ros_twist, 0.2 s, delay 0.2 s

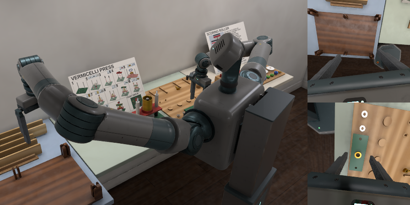R 402 -400 67, 0 1 -100, 97 -23 0, 78. L 500 518 341, 0 0 -100, 0 -100 0, 128. Base. Camera -373 969 1080, 52 -65 -56, -77 -64 3

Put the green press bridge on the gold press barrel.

right_twist: {linear: {x: -0.002, y: -0.001, z: -0.001}, angular: {x: 0.00, y: 0.00, z: 0.00}}
right_gripper: {position: 0.078}
left_twist: {linear: {x: 0.000, y: 0.000, z: 0.000}, angular: {x: 0.00, y: 0.00, z: 0.00}}
left_gripper: {position: 0.128}
cmd_vel: {linear: {x: 0.000, y: 0.000}, angular: {z: 0.00}}
